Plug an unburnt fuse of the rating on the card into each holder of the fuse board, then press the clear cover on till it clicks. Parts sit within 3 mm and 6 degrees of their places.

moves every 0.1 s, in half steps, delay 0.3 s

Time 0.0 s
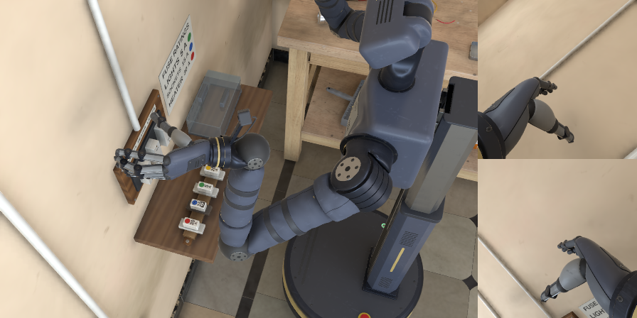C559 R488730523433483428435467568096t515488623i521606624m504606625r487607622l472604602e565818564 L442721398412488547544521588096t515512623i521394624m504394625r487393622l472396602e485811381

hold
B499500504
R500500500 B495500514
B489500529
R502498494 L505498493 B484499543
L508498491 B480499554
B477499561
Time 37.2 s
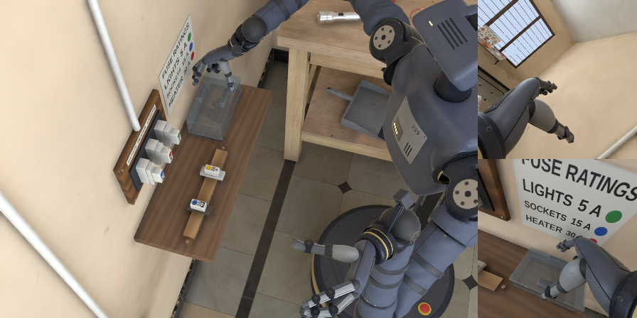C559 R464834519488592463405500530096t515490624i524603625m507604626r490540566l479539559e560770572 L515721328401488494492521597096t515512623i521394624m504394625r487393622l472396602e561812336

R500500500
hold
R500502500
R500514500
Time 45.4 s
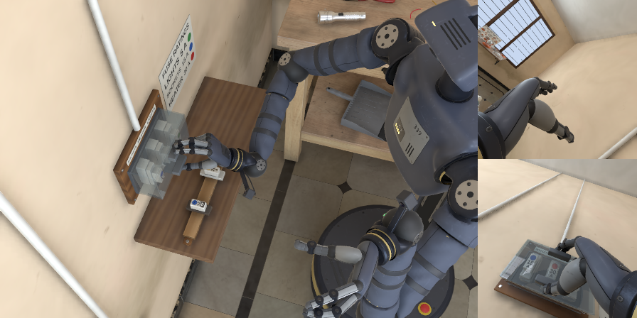C559 R447814442401500489500400500079t515499624i524594625m507594625r490543556l478542551e524816519 L516721328401487494492521597096t515512623i521394624m504394625r487393622l472396602e561812336

hold
hold
R507500499t501525500i499487501m500488499
R505500498t501500500i500499500m500499500
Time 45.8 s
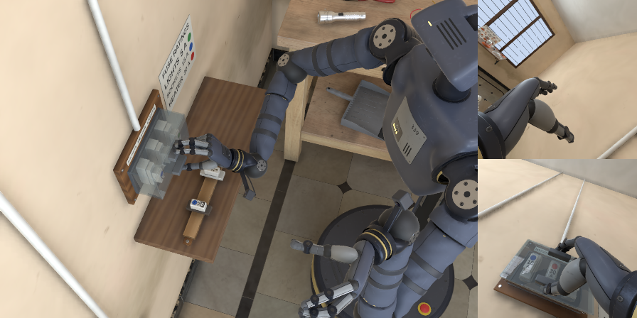C559 R447814442401500490500400500079t515499624i523594625m506594625r490543556l478542551e524816519 L515721328401488494492521597096t515512623i521394624m504394625r487393622l472396602e561812337

Rt500498500i500501500m500501500
R510500498t500498500i500503500m500503500
R520500493t500498500i500504500m500504500
R533500490t501495500i500507500m500508500r500499502l500499501
R552500485t501492499m500509500r500498504l501497503
R572498479i500506499r500499503l500498503e513514501
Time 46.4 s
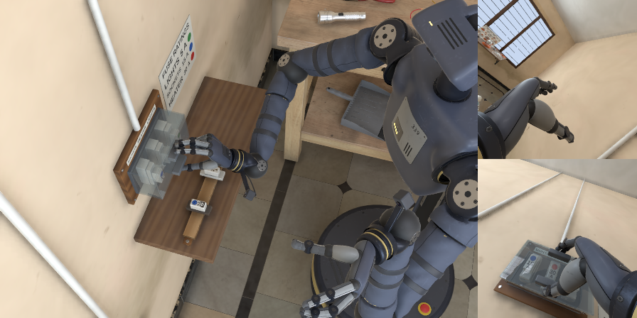C559 R448814442401500490500400500085t515496624i523596625m506596625r490543556l478542551e524817518 L515721328401488494492521597096t515512623i521394624m504394625r487393622l472396602e561812337

R588496473t500497499r500499506l501499506e512518497
R598494470l501499505e517524492
R595492471r500499505e519526486
R585492474r500500502l500500502e518522484 L500498500
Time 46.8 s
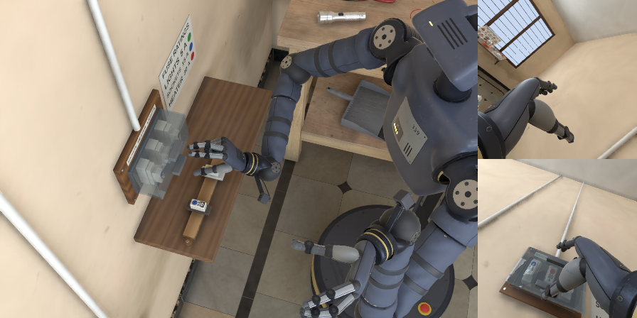C559 R457814439401500489500400500096t515489624i524603625m506605625r490541559l478540553e527819519 L516721328401488494492521597096t515512623i521394624m504394625r487393622l472396602e561812336

R568494479r500500502
R548494486l500500501
R523496492
hold
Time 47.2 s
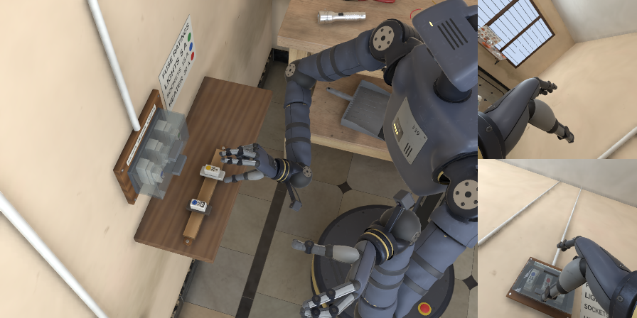C559 R480813432401500490500400500096t515488623i524606624m506606625r490540565l479539558e531824517 L516721328401487494492521597096t515512623i521394624m504394625r487393622l472396602e561812336

hold
hold
R500500500
hold
